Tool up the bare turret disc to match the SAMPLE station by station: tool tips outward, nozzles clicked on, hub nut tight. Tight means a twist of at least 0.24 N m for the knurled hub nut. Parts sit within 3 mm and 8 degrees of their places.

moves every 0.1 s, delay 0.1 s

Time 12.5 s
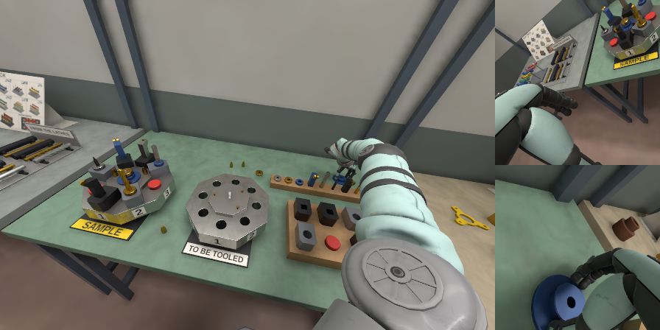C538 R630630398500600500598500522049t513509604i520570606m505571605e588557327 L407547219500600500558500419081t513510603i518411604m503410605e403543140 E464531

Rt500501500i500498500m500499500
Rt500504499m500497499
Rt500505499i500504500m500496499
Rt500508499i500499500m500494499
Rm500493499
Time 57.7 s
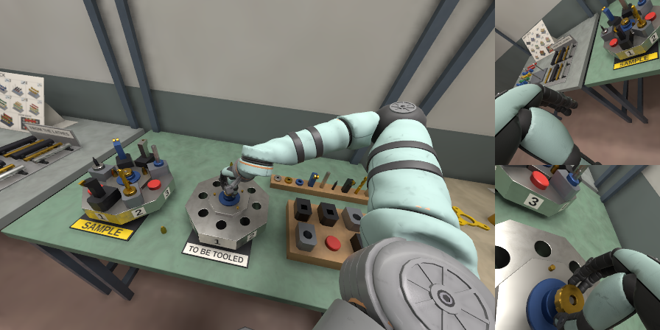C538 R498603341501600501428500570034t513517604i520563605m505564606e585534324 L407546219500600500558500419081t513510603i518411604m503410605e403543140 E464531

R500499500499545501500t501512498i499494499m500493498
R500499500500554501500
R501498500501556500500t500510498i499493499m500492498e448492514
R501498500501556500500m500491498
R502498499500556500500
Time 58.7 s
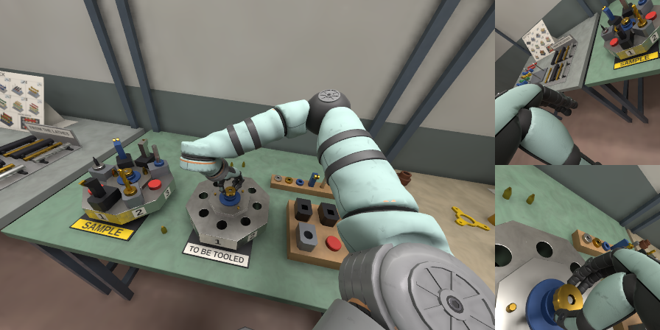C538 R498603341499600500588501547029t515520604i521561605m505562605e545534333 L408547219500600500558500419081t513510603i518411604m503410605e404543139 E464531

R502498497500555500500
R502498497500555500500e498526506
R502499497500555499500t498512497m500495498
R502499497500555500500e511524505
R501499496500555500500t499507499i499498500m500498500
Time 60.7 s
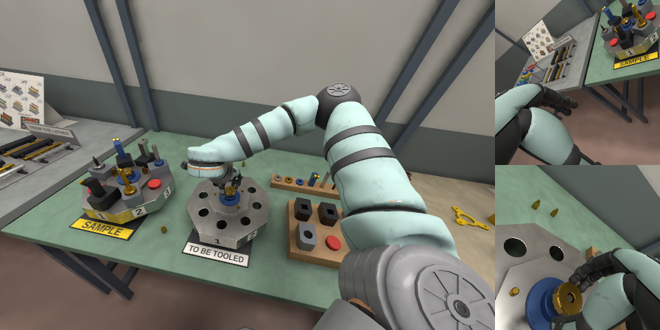C538 R498603341501600500538500593041t513513604i520566605m505566605e558529331 L408546219500600500558500419081t513510603i518411604m503410605e404543140 E464531

R502499500500447501500t500505500i500495500m500495500
R502499500499447501500
R502499500499447501500t500505500i500495500m500495500
R501499499499447501500t499500500i499499500m500499500
R501498499500459501500t500503499i499498499m500498499
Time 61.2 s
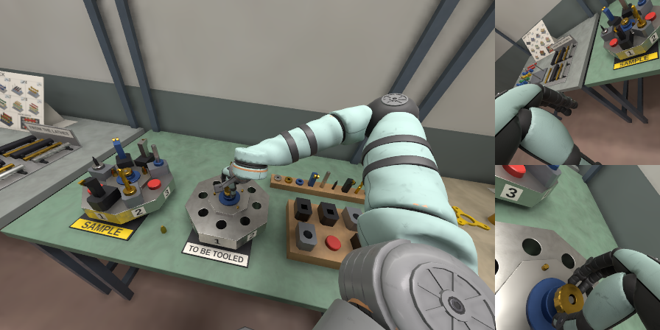C538 R498603341501600500439501579033t513517605i521562605m505563606e583532325 L407546219500600500558500419081t513510603i518411604m503410605e403543140 E464531

R501498500500482501500t500508498i499496499m500495498
Rt501512498i499494499m500493498
hold
Rt501511498i500494499m501492498
R501498499499513501500i500493499
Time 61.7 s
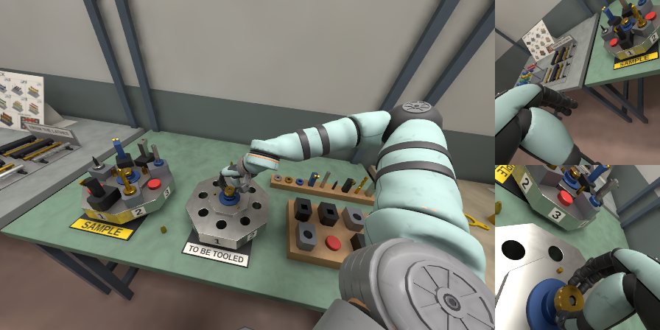C538 R498603341501600500420500560029t513520604i520561605m505563605e586533323 L407546219500600500558500419081t513510603i518411604m503410605e404543140 E464531

R501498499500535500500
R500499499500549500500
R500499499500554500500e454493516
R501498499501555500500
R501498499501555499500
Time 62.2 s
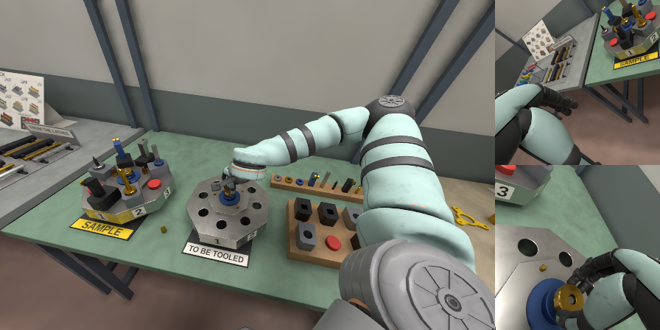C538 R498603341500600499483501599029t513520604i521561605m506563605e568531330 L407547219500600500558500419081t513510603i518411604m503410605e404543140 E464531

R501498499501555499500
R502499498501555499500
R502498498500555500500
R502498498500555500500
R502499498500555499500
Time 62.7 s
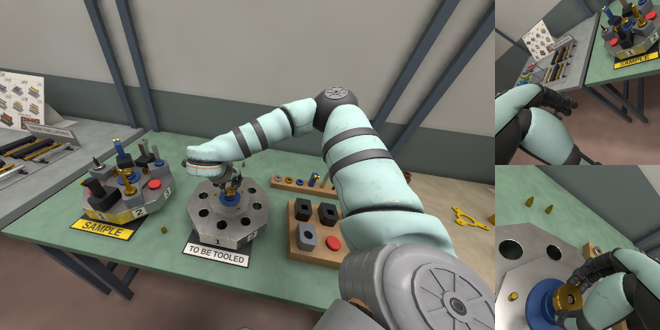C538 R498603341499600500577501564029t514520604i521561605m506562605e547532332 L408547219500600500558500419081t513510603i518411604m503410605e404543139 E464531

R502498497500554499500
R502498497500555500500
R502499497500555500500
R502498497500554500500e507526506
R501498497500554500500t498513497i498494499m499495499
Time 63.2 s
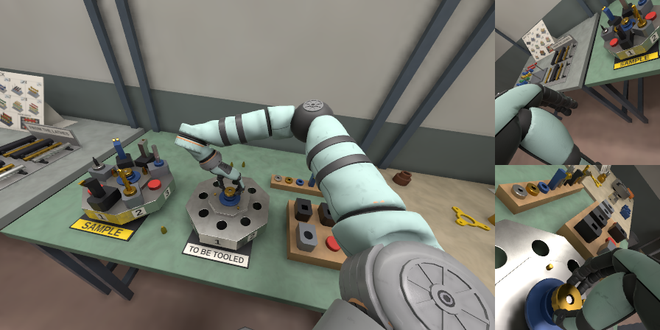C538 R498603341499600500594501465029t515519604i521560605m506561605e544543334 L408547219500600500558500419081t513510603i518411604m503410605e404543139 E464531

R501499497499555500500t499507499i499497500m500498500
R501499497499555500500t500501500i500501500m500501500
R501498497499530499500t500499500
R501499498500485500500i500502500m500503500
R500499498500456500500t501500500i500503500m500503500
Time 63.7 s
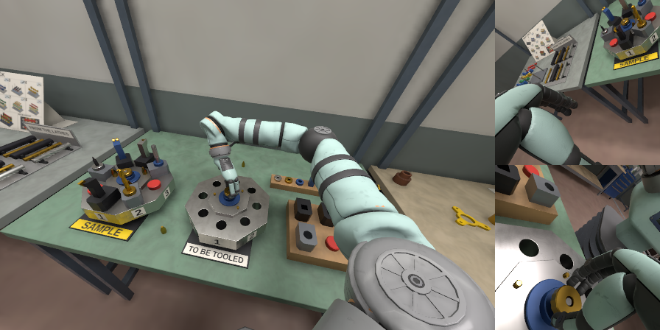C538 R498603341500600500547500412033t514515605i521561605m506561605e550552336 L408546219500600500558500419081t513510603i518411604m503410605e403543139 E464531

R499498498500447500500t500499500i500504500m500504500
R500498498500446500500t499498500i500504500
R502498499500446499500e488478495
R502498500500446499500t498498500
R502498500500446500500i499501500m500501500
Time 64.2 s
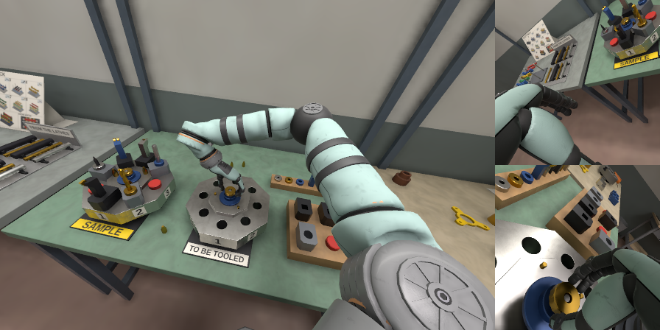C538 R498603341500600500600500492039t515514605i521565605m506565605e543537334 L408546218500600500558500419081t513510603i518411604m503410605e404542140 E464531

R501497500500446501500
R501498499501447500500
R501499499501447500500t499500500
R501499500500447500500
R502499500499447500500
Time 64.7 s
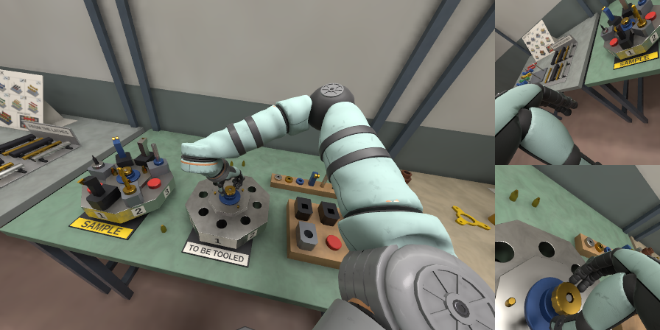C538 R498603341501600500556499583041t513513605i520566605m506566605e554529331 L408546218500600500558500419081t513510603i518411604m503410605e404542140 E464531

R502498500499447501500
R502498500500448501500t500506500i500495500m500496500
R501499500500447501500
R501499500499447501500i500495500m500495500
R502499499499447501500t500502499i500499500m500499500
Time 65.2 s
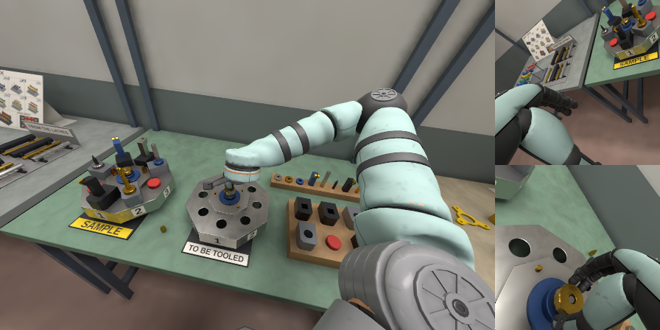C538 R498603340501600500457500590034t513517605i520563605m505564605e579531326 L408546219500600500558500419081t513510603i518411604m503410605e403542140 E464531

R502498500499472501500t500505499i500498500m500497500
R501498500499516501500t501509498i499495499m500495499
R500499500500545501500t501511497m500494498
R500499500500554501500t501511497i499491498m500491497
R500498500500556500500m499492498
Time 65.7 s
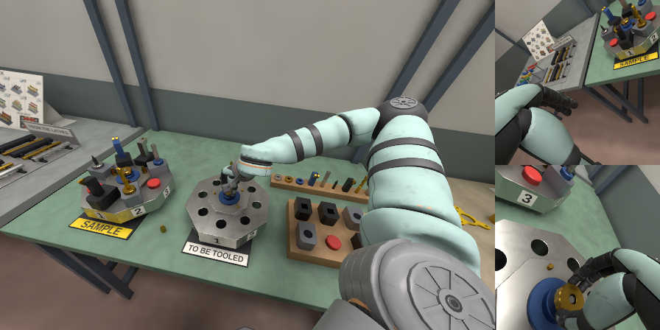C538 R498603341500600500463500593029t513521604i520562605m506564605e574531328 L408546219500600500558500419081t513510603i518411604m503410605e403542140 E464531

R501498500500556500500
R502498499501555500500i499493499
R502498499501556499500
R502498498500555499500
R502498498500554500500
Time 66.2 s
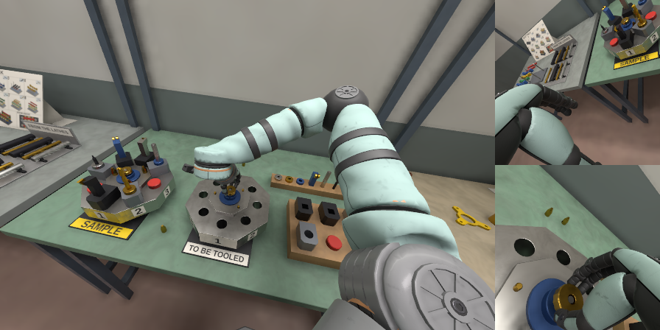C538 R498603341500600500563500578029t514520604i521561605m505562605e550531332 L408546218500600500558500419081t513510603i518411604m503410605e404542140 E464531

R503498498500555500500
R503498498500555499500
R502499497500555499500t498512498
R502498497500554500500
R502498497500554500500
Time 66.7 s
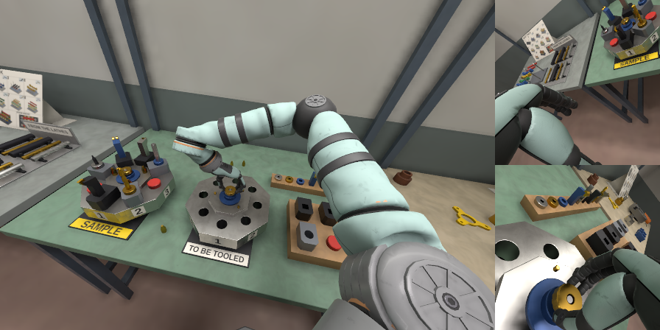C538 R498603341500600500599500485029t515519604i521561605m505561605e544539333 L408546218500600500558500419081t513510603i518411604m503410605e404542139 E464531

R501499497500555500500t497514497m501496499
R501499497500555500500t499507499i499497500m500498500
R502499498500554500500t501500500i500501500m500501500e526540503
R502499498499530500500t501500500m499502500
R502499498499486501500t502500500i500502500m500503500
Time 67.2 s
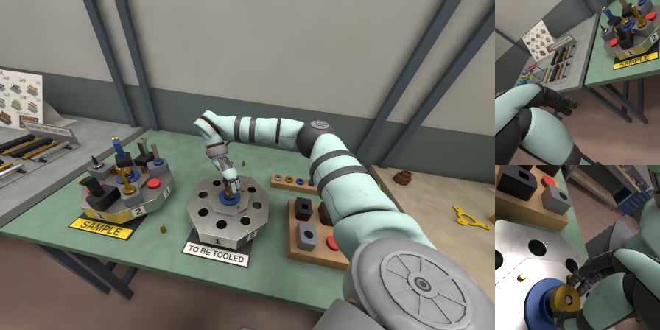C538 R498603341500600500543500410032t513516605i521561605m505560605e552556336 L408546219500600500558500419081t513510603i518411604m503410605e404543139 E464531

R501500498500456501500t502500499i500503500m500504500
R500499499500447500500t501500499i500504500m500504500
R500498499500446499500t499499499i500504500
R501498499500446500500t499498500
R502498500500445500500t499498500
